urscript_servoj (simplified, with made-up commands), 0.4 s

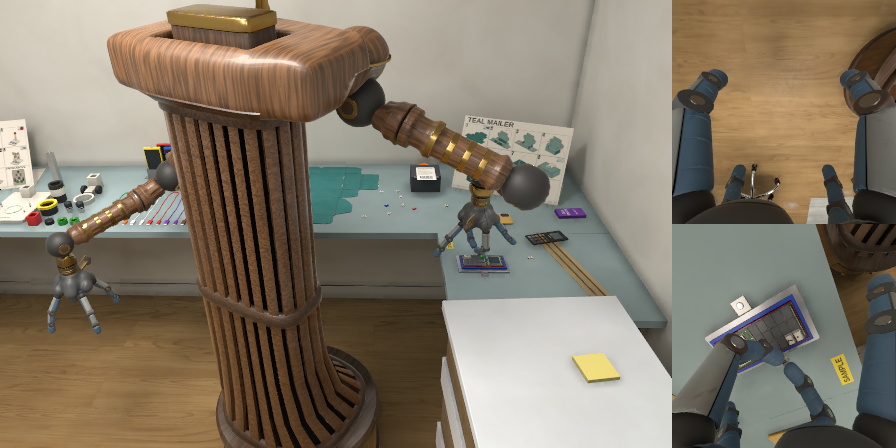R joints 88 72 -122 115 58 -71 -8, 458 -454 818, 1 0 -100, 71 71 0, 7, tips 0 -13 163, 136 0 165, 0 14 163, -135 0 167. L joints 88 35 85 75 -35 -80 -1, -334 622 663, 0 0 -100, 96 -27 0, 195, tips 0 110 179, 110 0 179, 0 -110 179, -110 0 179. Torso joints 437. Base. Camera -1053 -931 1866, 70 48 -52, 54 -84 -4
right: servoj([1.5356, 1.2564, -2.1275, 2.0059, 1.0165, -1.2361, -0.1315])
right: rq_move(245)
right: set_thumb([0.000, -0.013, 0.163])
right: set_index([0.136, 0.000, 0.165])
right: set_middle([0.000, 0.014, 0.163])
right: set_ring([-0.135, 0.000, 0.167])
left: servoj([1.5366, 0.6048, 1.4922, 1.3077, -0.6097, -1.4025, -0.0252])
left: rq_move(0)
left: set_thumb([0.000, 0.110, 0.179])
left: set_index([0.110, 0.000, 0.179])
left: set_middle([0.000, -0.110, 0.179])
left: set_ring([-0.110, 0.000, 0.179])
set_torso([0.437])
set_base([0.000, 0.000, 0.0000])

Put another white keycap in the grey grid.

right: servoj([1.6328, 1.2338, -2.1690, 2.0702, 0.9645, -1.2582, 0.1291])
right: rq_move(251)
right: set_thumb([0.000, -0.012, 0.162])
right: set_index([0.136, 0.000, 0.166])
right: set_middle([0.000, 0.011, 0.161])
right: set_ring([-0.140, 0.000, 0.162])
set_base([0.000, 0.000, 0.0002])
